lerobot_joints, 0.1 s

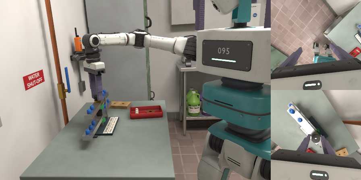R joints 114 67 -110 87 99 -93 -168, 468 -446 155, 0 0 -100, 11 -99 0, 49. L joints 155 31 -119 79 141 -111 60, 381 206 456, 0 -1 -100, 29 -96 1, 128. Torso joints 363. Base. Camera 787 524 459, -46 -85 -27, -87 49 -6
{"right_j1.pos": 114.1, "right_j2.pos": 67.5, "right_j3.pos": -110.1, "right_j4.pos": 87.2, "right_j5.pos": 98.7, "right_j6.pos": -92.7, "right_j7.pos": -168.0, "right_grip.pos": 39, "left_j1.pos": 155.5, "left_j2.pos": 31.1, "left_j3.pos": -118.8, "left_j4.pos": 79.2, "left_j5.pos": 141.2, "left_j6.pos": -110.6, "left_j7.pos": 60.3, "left_grip.pos": 100, "t1.pos": 363.2, "forward.pos": 0.0, "left.pos": 0.0, "turn_left.pos": 0.0}

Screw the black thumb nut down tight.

{"right_j1.pos": 114.1, "right_j2.pos": 67.4, "right_j3.pos": -110.1, "right_j4.pos": 87.2, "right_j5.pos": 98.7, "right_j6.pos": -92.7, "right_j7.pos": -167.5, "right_grip.pos": 7, "left_j1.pos": 155.5, "left_j2.pos": 31.1, "left_j3.pos": -118.8, "left_j4.pos": 79.2, "left_j5.pos": 141.2, "left_j6.pos": -110.6, "left_j7.pos": 60.3, "left_grip.pos": 100, "t1.pos": 363.2, "forward.pos": 0.0, "left.pos": 0.0, "turn_left.pos": 0.0}
